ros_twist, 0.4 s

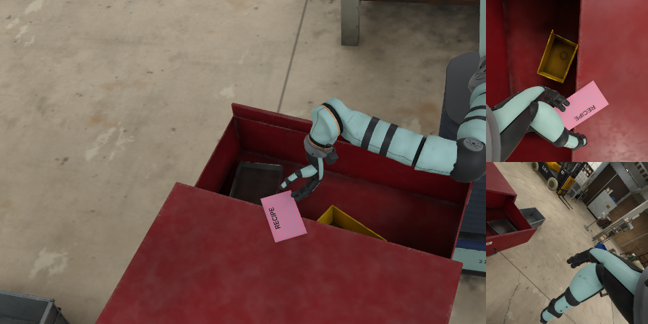R 404 20 486, 0 0 -100, 100 0 0, 81, tips 13 -10 103, 18 89 104, 3 90 105. L 556 567 269, 69 59 -42, 32 27 91, 57, tips 13 -5 104, 18 -76 106, 4 -73 105. Camera 329 1384 1471, 23 -58 -78, -97 -22 -12

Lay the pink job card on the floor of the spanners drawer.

right_twist: {linear: {x: 0.000, y: 0.000, z: 0.000}, angular: {x: 0.00, y: 0.00, z: 0.00}}
right_gripper: {position: 0.081}
right_thumb: {thumb_x: 0.000, thumb_y: 0.000, thumb_z: 0.000}
right_index: {index_x: 0.000, index_y: 0.000, index_z: 0.000}
right_middle: {middle_x: 0.000, middle_y: 0.000, middle_z: 0.000}
left_twist: {linear: {x: -0.030, y: -0.112, z: -0.012}, angular: {x: 0.00, y: 0.00, z: 0.00}}
left_gripper: {position: 0.024}
left_thumb: {thumb_x: 0.000, thumb_y: -0.032, thumb_z: 0.000}
left_index: {index_x: 0.000, index_y: 0.040, index_z: 0.000}
left_middle: {middle_x: 0.000, middle_y: 0.033, middle_z: 0.000}
